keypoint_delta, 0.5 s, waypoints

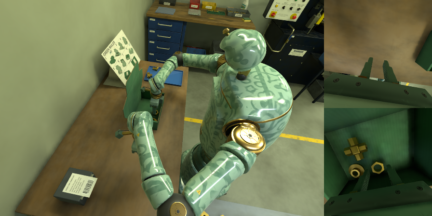R 9 765 680, 0 100 0, 18 0 98, 49. L -43 664 340, 0 100 0, 20 0 98, 30. Base. Camera 1609, 5 74 67, 100 -7 0

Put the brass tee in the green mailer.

R495413588494500466507500536 L500500500 B500500500
